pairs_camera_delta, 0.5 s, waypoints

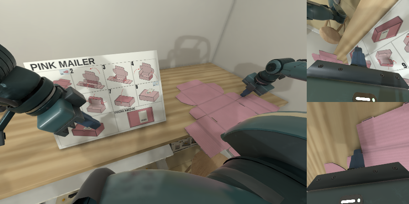R 528 -44 597, 8 48 87, 39 79 -47, 0. L -167 63 290, 29 53 80, -64 -51 57, 0. Base. Head -25 42. Camera 1181, 0 -74 -67

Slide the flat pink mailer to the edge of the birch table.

R: position x=-3 y=+5 z=-34 rotation rx=-3.3 ry=+0.0 rz=+6.0 grip=+1 | L: position x=+0 y=+0 z=+0 rotation rx=+0.0 ry=+0.0 rz=+0.0 grip=+1 | base forward=+0 left=+0 turn_left=+0.0
